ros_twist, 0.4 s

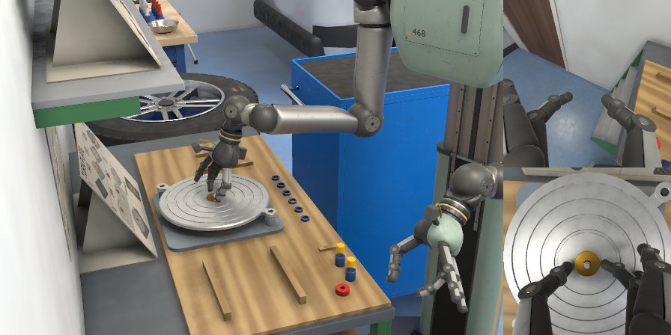R 470 -432 83, 31 -11 -94, -29 -96 1, 42, tips 0 -31 144, 23 81 144, 0 28 146, -23 82 143. L 527 244 177, 80 2 -59, 3 -100 0, 44, tips 0 32 145, 23 -103 129, 0 -30 146, -23 -103 129. Base. Camera 1358 812 916, -57 -69 -45, -76 65 -4

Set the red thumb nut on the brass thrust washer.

right_twist: {linear: {x: 0.003, y: 0.055, z: 0.070}, angular: {x: 0.00, y: 0.00, z: 0.06}}
right_gripper: {position: 0.053}
right_thumb: {thumb_x: 0.000, thumb_y: 0.000, thumb_z: 0.000}
right_index: {index_x: 0.000, index_y: 0.028, index_z: -0.021}
right_middle: {middle_x: 0.000, middle_y: 0.005, middle_z: -0.001}
right_ring: {ring_x: 0.000, ring_y: 0.026, ring_z: -0.020}
left_twist: {linear: {x: 0.000, y: 0.000, z: 0.000}, angular: {x: 0.00, y: 0.00, z: 0.00}}
left_gripper: {position: 0.045}
left_thumb: {thumb_x: 0.000, thumb_y: 0.000, thumb_z: 0.000}
left_index: {index_x: 0.000, index_y: 0.000, index_z: 0.000}
left_middle: {middle_x: 0.000, middle_y: 0.000, middle_z: 0.000}
left_ring: {ring_x: 0.000, ring_y: 0.000, ring_z: 0.000}
cmd_vel: {linear: {x: 0.000, y: 0.000}, angular: {z: 0.000}}
